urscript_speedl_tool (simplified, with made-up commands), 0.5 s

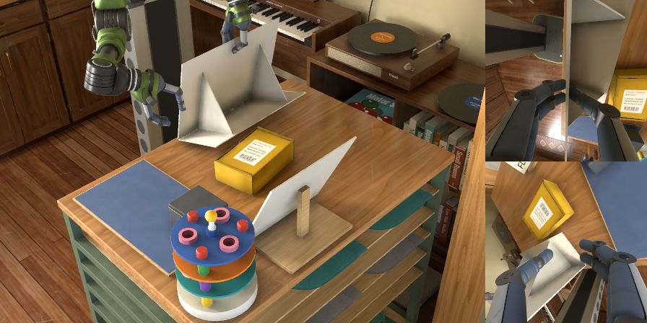R -230 928 1468, 49 86 16, -80 52 -30, 40, tips 0 -29 145, 12 28 147, -12 28 147. L -64 880 1764, -20 97 10, 63 21 -74, 0, tips 0 9 145, 12 -7 146, -12 -5 146. Base. Camera 1160, -2 60 80, 100 4 0

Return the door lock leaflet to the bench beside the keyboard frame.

right: speedl(in_tool([0.000, 0.000, 0.000, 0.00, 0.00, 0.00]), a=5)
right: rq_move(175)
right: set_thumb([0.000, 0.000, 0.000])
right: set_index([0.000, 0.000, 0.000])
right: set_middle([0.000, 0.000, 0.000])
left: speedl(in_tool([0.003, 0.053, 0.024, -0.01, -0.01, 0.00]), a=5)
left: rq_move(254)
left: set_thumb([0.000, 0.000, 0.000])
left: set_index([0.000, 0.000, 0.000])
left: set_middle([0.000, 0.000, 0.000])
set_base([0.000, 0.000, 0.000])
